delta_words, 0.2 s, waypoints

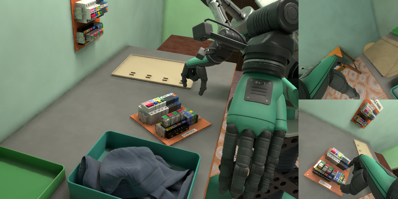R 169 455 873, 0 100 0, -63 0 78, 38, tips 15 10 124, 15 83 126, 6 43 74, -10 40 66, -22 39 59. L 142 302 339, 1 100 -1, 34 1 94, 96, tips 15 12 123, 21 -106 124, 4 -106 125, -13 -107 122, -28 -104 102. Base. Camera 628, 2 50 86, 100 -4 0

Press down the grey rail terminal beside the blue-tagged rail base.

R right 5 up 9 near 6 open 1t500500500i500500500m500500500r500500500l500500500 L right 0 B500500500
